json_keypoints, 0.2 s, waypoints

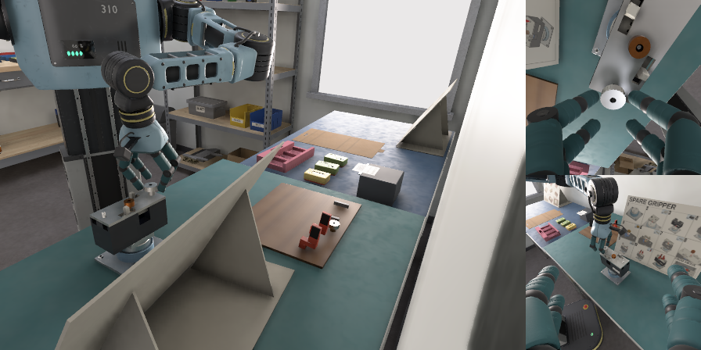R 325 -302 352, 30 83 -48, 93 -37 -6, 112, tips 19 -66 131, 19 66 131, -19 66 131, -19 -66 131. L 383 22 142, -13 15 -98, -67 -74 -2, 30, tips 19 23 131, 19 -23 131, -19 -23 131, -19 23 131. Base. Camera 1032 -160 460, -74 52 -42, 56 83 4
{"right": {"points": [289.2, -401.4, 408.8, 264.0, -277.9, 355.4, 386.2, -326.6, 347.6], "thumb": [18.6, -65.8, 131.2], "index": [18.6, 65.7, 131.2], "middle": [-18.6, 65.7, 131.2], "ring": [-18.6, -65.7, 131.2]}, "left": {"points": [398.5, 3.8, 259.1, 366.0, 3.6, 140.9, 399.7, 40.5, 142.1], "thumb": [18.9, 23.3, 130.8], "index": [18.6, -22.9, 131.2], "middle": [-18.6, -22.7, 131.0], "ring": [-18.6, 22.5, 131.0]}, "base": [0.0, 0.0, 0.000]}

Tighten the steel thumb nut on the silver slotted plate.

{"right": {"points": [289.3, -401.2, 408.7, 264.0, -277.6, 355.5, 386.1, -326.3, 347.6]}, "left": {"points": [402.0, 7.0, 259.2, 375.7, -11.8, 141.0, 381.7, 37.6, 142.2], "thumb": [18.9, 23.0, 130.7], "index": [18.6, -22.7, 131.3], "middle": [-18.6, -23.0, 131.0], "ring": [-18.6, 22.8, 131.1]}}
